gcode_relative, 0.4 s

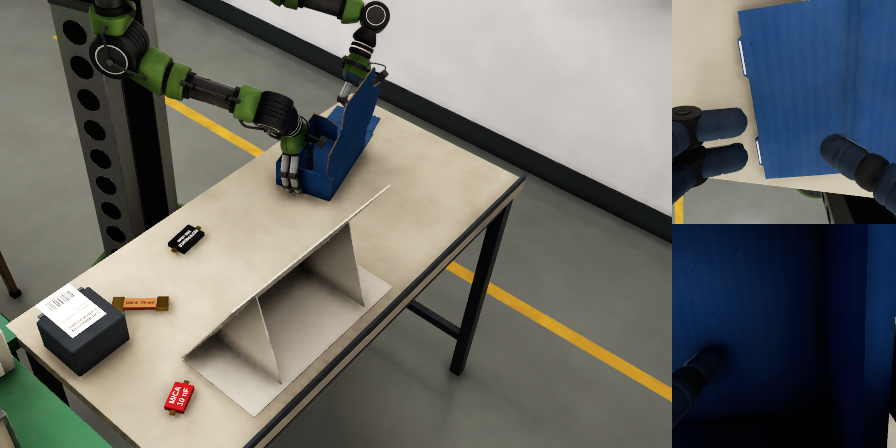R 431 -84 819, 18 0 -98, -2 -100 0, 75, tips 0 -47 145, 12 46 147, -12 46 146. L 455 223 834, 3 -4 -100, -22 -97 4, 40, tips 0 29 129, 12 -28 131, -12 -28 131. Base. Camera 941 -1391 2012, -22 69 -69, 93 35 5

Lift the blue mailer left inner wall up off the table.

T1 G91 G1 X0.0 Y0.0 Z0.0 A0.0 B0.0 C0.0 S60.6
T2 G91 G1 X4.8 Y2.4 Z-29.5 A-1.0 B1.7 C7.5 S40.1
